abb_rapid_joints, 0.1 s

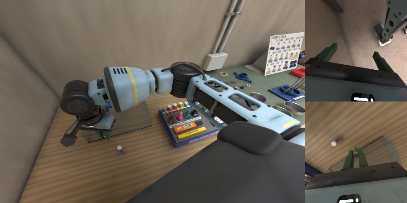R joints 117 8 -88 93 87 -92 118, 460 38 878, 0 0 -100, 55 84 0, 15. L joints -16 8 -5 66 -55 0 -156, 1 290 350, 33 -2 -94, -63 -75 -21, 110. Torso joints 365. Base. Camera 200 -38 1268, 62 -33 -71, -48 -88 0
T_ROB_R: MoveAbsJ [116.6,7.6,-87.7,92.9,86.8,-92.0,118.5], vmax, fine, tool0;
T_ROB_R: g_MoveTo 15.3;
T_ROB_L: MoveAbsJ [-15.8,8.4,-5.5,66.0,-55.2,-0.4,-156.3], vmax, fine, tool0;
T_ROB_L: g_MoveTo 110.0;
Set_torso [365.5];
Set_base [0.0,0.0,0.0];

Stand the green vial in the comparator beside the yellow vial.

T_ROB_R: MoveAbsJ [120.6,12.7,-85.2,97.6,91.4,-94.8,120.9], vmax, fine, tool0;
T_ROB_R: g_MoveTo 12.3;
Set_base [0.0,-0.1,0.0];
